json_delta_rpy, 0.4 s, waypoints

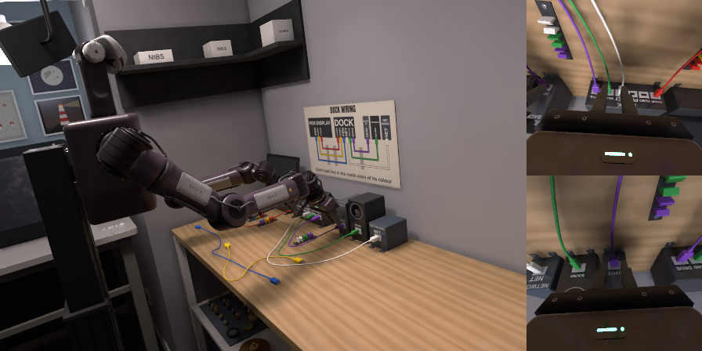R 734 -73 66, 52 4 -85, -7 100 0, 23. L 667 109 90, 50 3 -86, -7 100 0, 23. Base. Camera 22 -1112 554, 39 89 -22, 89 -43 -15

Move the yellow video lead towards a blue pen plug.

{"right": {"position": {"x": -64.1, "y": -4.6, "z": 35.7}}, "left": {"position": {"x": -0.7, "y": 0.0, "z": 4.1}}, "base": {"forward": 0.1, "left": 0.0, "turn_left": 0.0}}
